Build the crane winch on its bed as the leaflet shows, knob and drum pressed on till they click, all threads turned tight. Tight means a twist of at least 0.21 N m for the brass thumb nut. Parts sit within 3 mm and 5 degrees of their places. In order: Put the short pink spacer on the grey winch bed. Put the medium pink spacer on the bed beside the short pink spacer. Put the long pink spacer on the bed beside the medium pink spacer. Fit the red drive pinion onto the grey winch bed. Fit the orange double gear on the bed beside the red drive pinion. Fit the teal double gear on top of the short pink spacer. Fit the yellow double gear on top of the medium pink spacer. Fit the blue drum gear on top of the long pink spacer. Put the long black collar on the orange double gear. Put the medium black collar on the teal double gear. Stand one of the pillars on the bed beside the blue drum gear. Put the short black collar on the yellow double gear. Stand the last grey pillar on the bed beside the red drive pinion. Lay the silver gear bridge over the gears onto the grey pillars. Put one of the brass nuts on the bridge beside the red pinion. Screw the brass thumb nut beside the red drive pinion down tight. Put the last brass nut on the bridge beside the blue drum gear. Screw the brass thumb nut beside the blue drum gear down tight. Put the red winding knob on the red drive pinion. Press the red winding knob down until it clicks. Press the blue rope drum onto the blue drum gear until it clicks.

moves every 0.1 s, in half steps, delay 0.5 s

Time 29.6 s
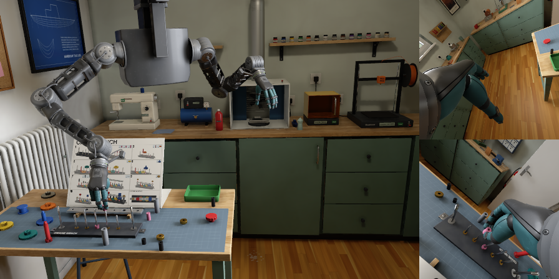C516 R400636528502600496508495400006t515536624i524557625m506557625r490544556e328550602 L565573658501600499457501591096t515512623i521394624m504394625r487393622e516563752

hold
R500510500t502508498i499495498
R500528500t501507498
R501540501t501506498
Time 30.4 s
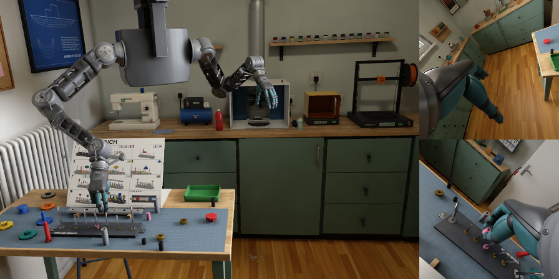C516 R400640528502600496508495400006t515536624i524557625m506558625r490543557e329552602 L565573658500600500457501591096t515512623i521394624m504394625r487393622e516563752

R500526500t501503499i499497499r500499501
R499514499m500499500r500499502
hold
hold
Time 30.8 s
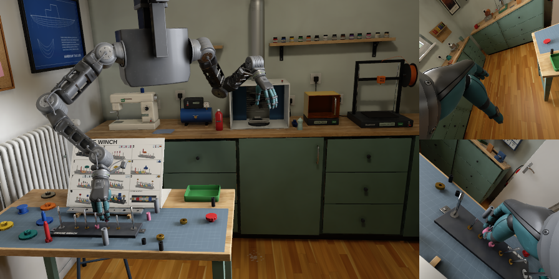C516 R400649528502600496508496400007t515536624i524557625m506558625r490543558e333558603 L565573658501600500457501591096t515512623i521394624m504394625r487393622e516563752

Rm500500499r500500501
hold
R500500500t501502500i500499500m500499500
R500498500t500499500i500499500m500500501r500500499
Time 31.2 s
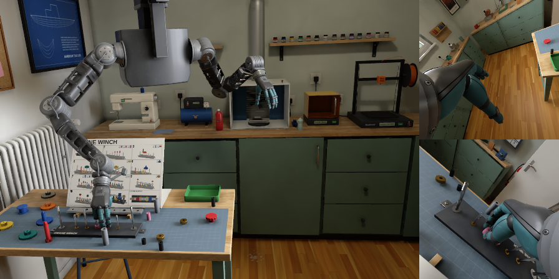C516 R400653528502600496508495400007t515536624i524557626m506558625r490542559e335559603 L565573658501600500457501591096t515512623i521394624m504394625r487393622e516563752

R500496500t500498500i500502500m500502501
R500494500t500496500i500504500m500504500
R500484500500498500500t500490500i500511500m500511500r500500502
R500466500500494500500i500511500r500499504
R501446499501490501500i499507500r500499505
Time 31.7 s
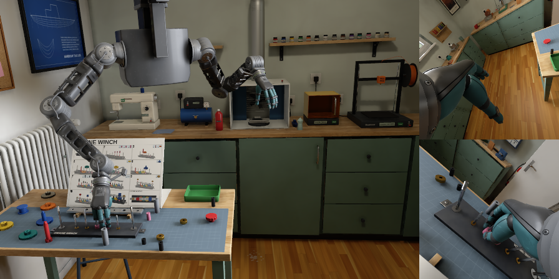C516 R400653528502600496508495400008t515535625i524558626m506558625r490542560e335559603 L565573658501600499457501591096t515512623i521394624m504394625r487393622e516563752

R501426499501490501500r500499504
R511420503503488500500
R529426514503486500500
R552452526501486501500r500500501
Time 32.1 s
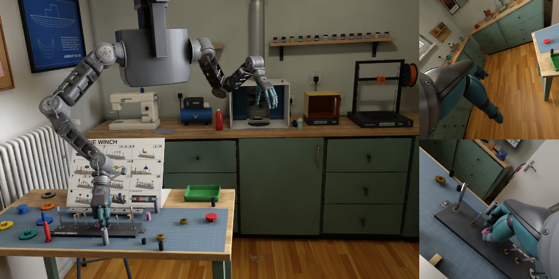C516 R400650528502600496509495400022t515528625i524565626m506566626r490541561e333557603 L565573658501600500457501591096t515512623i521394624m504394625r487393622e516563752

R573486537501488501500e522516488
R584514543503488500500e537534491
R587522543503488500500e544542495
R584526543501488501500e548544497
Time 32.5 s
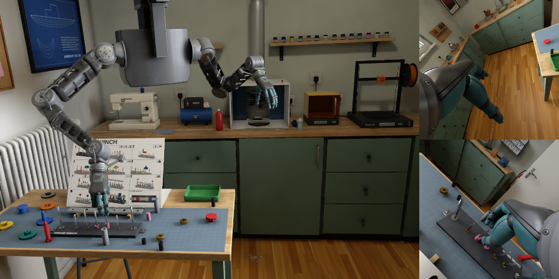C516 R403633529502600497519497402030t515524624i523570626m506569626r490540565e327548601 L565573658500600499457501591096t515512623i521394624m504394625r487393622e516563752

R584528543501486501500
R570538536501486501500
R547548522500488500500
R523550511500488500500
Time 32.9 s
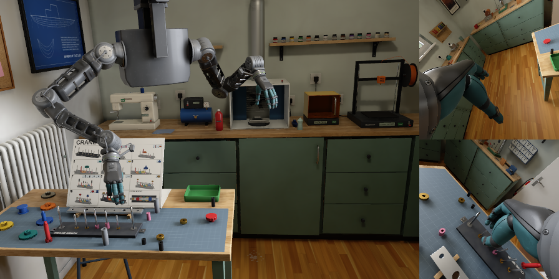C516 R419634538501600499527498404030t515524624i523570626m506569626r490540566e334554599 L565573658501600500457501591096t515512623i521394624m504394625r487393622e516563752

R507540505501490501500
R500524500501494501500
R499510499
hold
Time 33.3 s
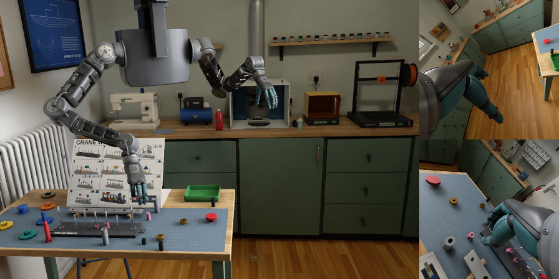C516 R433640545500600499536499407030t515524624i523570626m506569626r490540566e343563599 L565573658501600500457501590096t515512623i521394624m504394625r487393622e516563752

R500500500
hold
R500508500
R501522501
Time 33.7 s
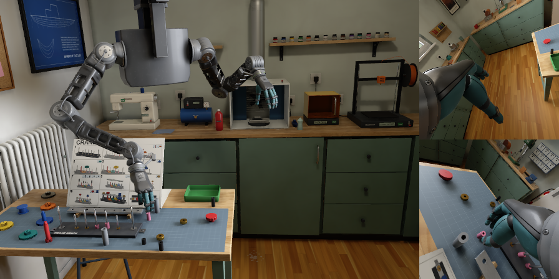C516 R435647545499600500541500409030t515524624i523570626m506569626r490540566e346564600 L565573658501600500457501591096t515512623i521394624m504394625r487393622e516563752

R501528501
R501522501
R499516499
R500516500
R500514500
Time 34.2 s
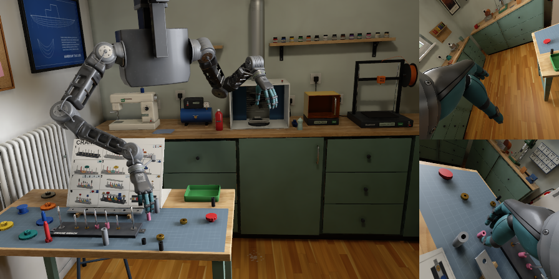C516 R435650545499600500541500409030t515524624i523570626m506569626r490540566e347565600 L565573658500600499457501591096t515512623i521394624m504394625r487393622e516563752

hold
R500502500
hold
hold
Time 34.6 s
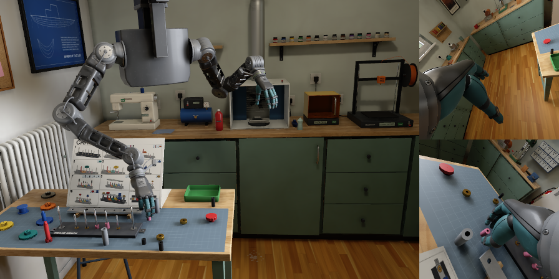C516 R435653545500600500541500409030t515524624i523570626m506569626r490540566e348567601 L565573658501600499457501591096t515512623i521394624m504394625r487393622e516563752

Rt500512500i500488500m500488500
Rt501505499i500497499m500497499
Rt500504500i500495499m500496499
Rt500504500i500495500m500495500
Rt500502500i500496500m500495500
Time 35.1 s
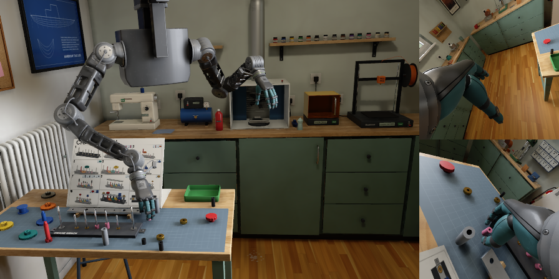C516 R435655546500600500541500409030t515524624i523570626m506569626r490540566e349567601 L565573658501600500457501591096t515512623i521394624m504394625r487393622e516563752

Rt500504500i500495500m500495500
Rt500505499i500497499m500498499
Rt501511496i499494498m500495497r500500497
Rt502517494i499492497m499493496
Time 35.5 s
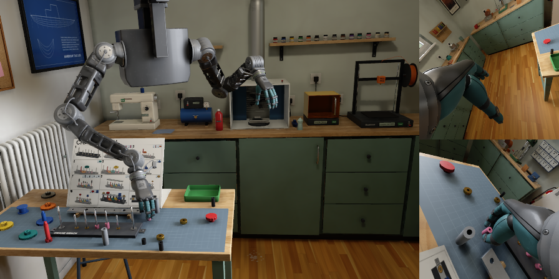C516 R435655546500600500541500409016t515531624i524562626m506562625r490540566e349567601 L565573658501600500457501591096t515512623i521394624m504394625r487393622e516563752

Rm499493497r500500497
R500494500t500513495r500500497
R500484500t500512496m500493497
R499472499r500500497e486486491
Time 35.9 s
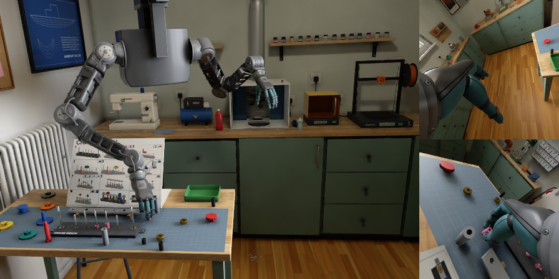C516 R435655546499600500541500409008t515535624i524558625m506558625r490540565e349567601 L565573658501600500457501591096t515512623i521394624m504394625r487393622e516563752

R497460497500502500500i498493497r500501497e482482489
R489446491501506499500e475476490
R473434479501508499500r500501497e465466488
R457428466500508500500e458458486
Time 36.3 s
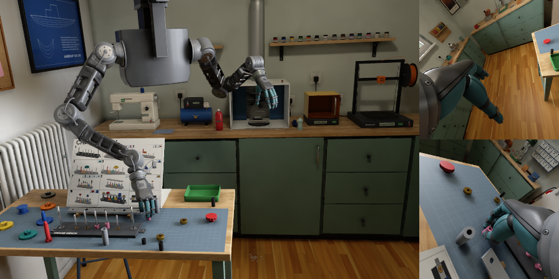C516 R435654546499600500541500409005t516538623i524557625m506558625r490540562e348567601 L565573658501600500457501591096t515512623i521394624m504394625r487393622e516563752

R446428457500508500500e455452486
R438438451500510500500t499513496r500501499
R429456445500510500500
R431486447500508500500
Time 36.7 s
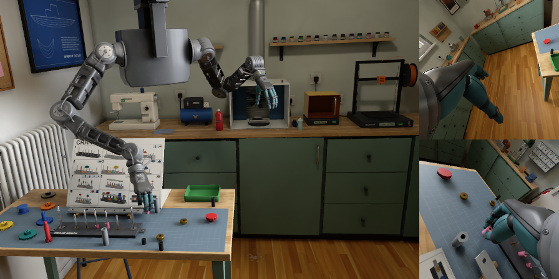C516 R433644544500600500539500408005t516537623i524557625m506557625r490541558e343561599 L565573658501600499457501591096t515512623i521394624m504394625r487393622e516563752

R443518454500508500500
R463534471500508500500
R484536488500508500500
R495526497t499511495i498494498r500501500
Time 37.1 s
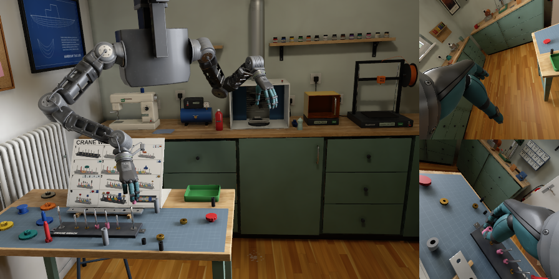C516 R421630535500600500532500405005t516537624i524557624m506557625r490542556e334552597 L565573658500600499457501591096t515512623i521394624m504394625r487393622e516563752

hold
Rt499511496i499494498m500494497
Rt499512496
Rt499513496m500493497
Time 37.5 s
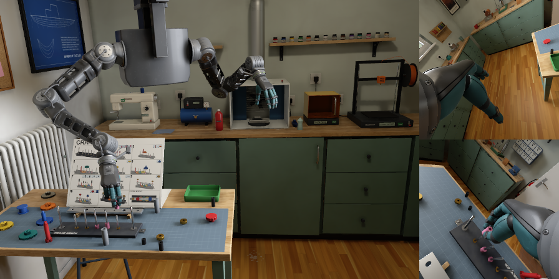C516 R411634526500600500527500404005t516537624i524557624m506557625r490543556e333551597 L565573658500600499457501590096t515512623i521394624m504394625r487393622e516563752

R500502500497500500500
R498504504492500497500i498494498
R500508506492500497500t499510496i498495498m500494497
R500514506496500498500t499508497i499496499m500495498
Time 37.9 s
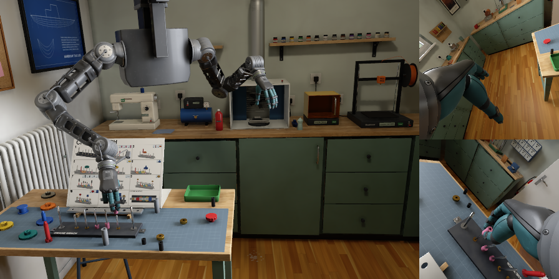C516 R410636526500600500525500403005t515537623i524557625m506557624r490543556e333552597 L565573658501600500457501591096t515512623i521394624m504394625r487393622e516563752

R501514499
R500514497
R499510499
hold
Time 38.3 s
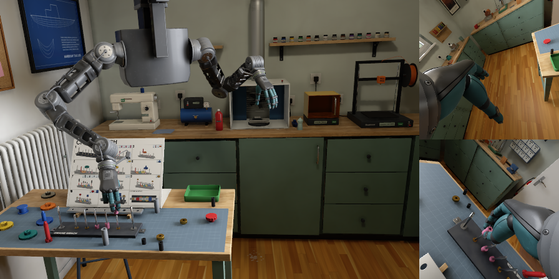C516 R410637527501600496525496403005t515537624i523557625m506558625r490543556e333553599 L565573658500600500457501591096t515512623i521394624m504394625r487393622e516563752

hold
hold
R500520500
R500540500
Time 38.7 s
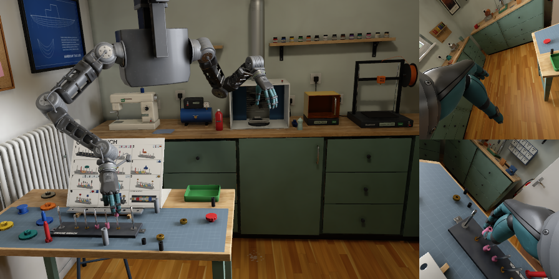C516 R410640527502600495525495403006t515537623i524557625m506558625r490543556e334554599 L565573658501600500457501591096t515512623i521394624m504394625r487393622e516563752

R501548501e520518501
R500544500
R500532500
R500522500
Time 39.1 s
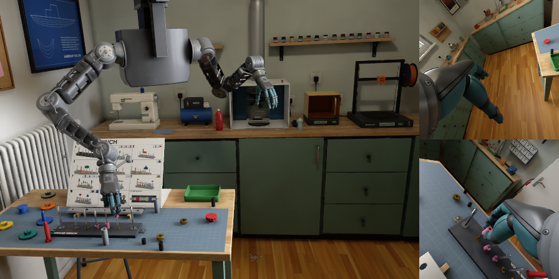C516 R410641527502600495525495403006t515537623i524557625m506558625r490543556e334555600 L565573658500600499457501591096t515512623i521394624m504394625r487393622e516563752

hold
R500502500
hold
hold
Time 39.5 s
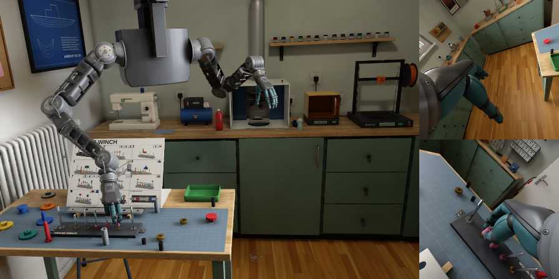C516 R410651527502600495525495403006t515536623i524557625m506558625r490543556e338559600 L565573658501600500457501591096t515512623i521394624m504394625r487393622e516563752

R500498500t500504499i499498499m500498499
R500496500t501500500i500499500m500499500
R500494500t500498500i500502500m500502500
R500490500t500496500i500504500m500504500
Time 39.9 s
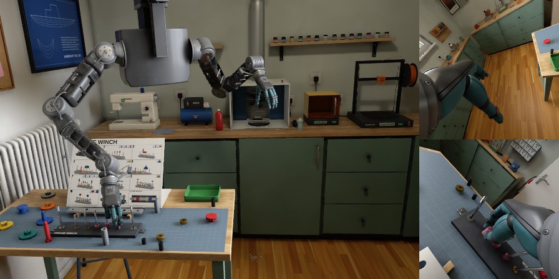C516 R410652527502600495525495403006t515536623i524557625m506558625r490543556e339560600 L565573658500600500457501591096t515512623i521394624m504394625r487393622e516563752

R500468500t499489500i501512500m500512500r500499502
R499442499503500500500i500513500m500512500r500499505
R500418497i500508500m500507500r500499505
R500402497504500502500r500499505
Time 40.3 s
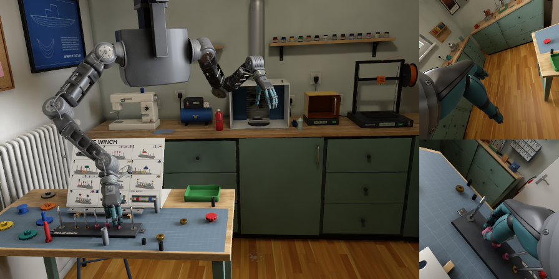C516 R410651527502600495525495403009t515534624i524558625m506559625r490543556e339559600 L565573658500600500457501591096t515512623i521394624m504394625r487393622e516563752

R501398501r500499505
R501402499504500502500r500498504e474450483
R501420499505500503500
R501440499
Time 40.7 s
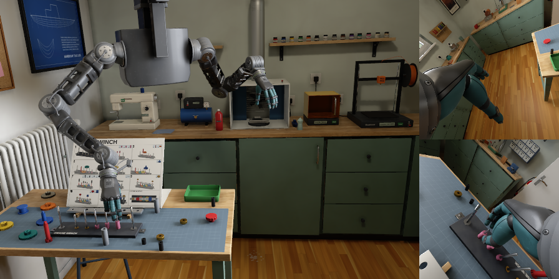C516 R410640526502600496525496403031t514525624i524570625m506571625r490542560e334554599 L565573658500600499457501591096t515512623i521394624m504394625r487393622e516563752

R501468501
hold
R500500500
hold
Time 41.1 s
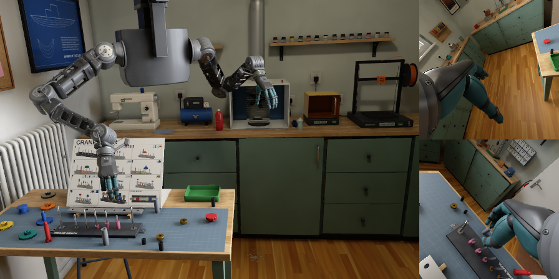C516 R410618526500600499525499403032t514524624i524570625m506571625r490540565e328544596 L565573658500600499457501591096t515512623i521394624m504394625r487393622e516563752

hold
hold
B498497504
B492487516
B484473532
